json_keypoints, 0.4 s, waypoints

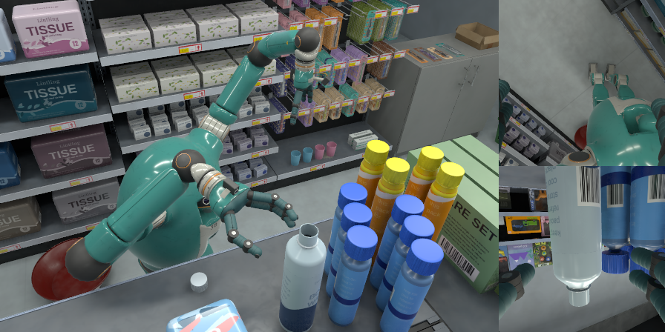R 480 -386 1478, 94 -30 -18, 31 95 -1, 90, tips 0 -54 146, 12 53 146, -12 53 146. L 345 242 1370, 0 0 -100, 0 -100 0, 126, tips 0 75 145, 12 -74 147, -12 -74 147. Camera 641 -889 2078, -30 71 -64, 92 39 1
{"right": {"points": [367.4, -349.6, 1499.5, 462.9, -438.0, 1478.5, 496.5, -333.8, 1477.6], "thumb": [0.0, -53.6, 145.8], "index": [11.5, 53.1, 146.5], "middle": [-11.5, 53.1, 146.5]}, "left": {"points": [344.8, 242.1, 1489.8, 344.9, 169.0, 1369.8, 344.8, 315.1, 1369.7], "thumb": [0.0, 75.2, 145.4], "index": [11.5, -74.1, 146.5], "middle": [-11.5, -74.1, 146.5]}}

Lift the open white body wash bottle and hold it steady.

{"right": {"points": [421.9, -375.8, 1495.9, 519.2, -458.8, 1473.4, 549.2, -364.3, 1472.8], "thumb": [0.0, -50.3, 145.8], "index": [11.5, 45.1, 146.4], "middle": [-11.5, 45.1, 146.4]}, "left": {"points": [345.1, 241.7, 1489.7, 345.2, 168.6, 1369.7, 345.1, 314.7, 1369.6]}}
